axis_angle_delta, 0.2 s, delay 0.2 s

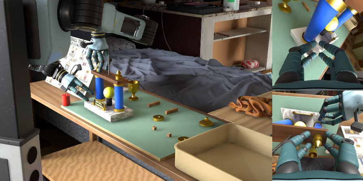R 475 -84 196, 0 0 -100, 47 88 0, 36, tips 19 -26 131, 19 26 131, -19 26 131, -19 -26 131. L 443 -41 72, -7 -87 -49, -85 -21 49, 5, tips 19 11 131, 19 -10 131, -19 -11 131, -19 11 131. Base. Camera -1089 -791 654, 90 31 -31, 32 -95 0

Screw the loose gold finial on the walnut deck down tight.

right position: 0.1 0.0 0.0; rotation: 0.00 0.00 1.00 61.5; gripper: 3.7; thumb: 0.0 0.0 0.0; index: 0.0 0.0 0.0; middle: 0.0 0.0 0.0; ring: 0.0 0.0 0.0
left position: 0.0 0.0 -0.5; rotation: 0.71 0.66 0.25 0.2; gripper: 0.5; thumb: 0.0 0.0 0.0; index: 0.0 0.0 0.0; middle: 0.0 -1.8 0.4; ring: 0.0 0.0 0.0
base: 0.0 0.0 0.0
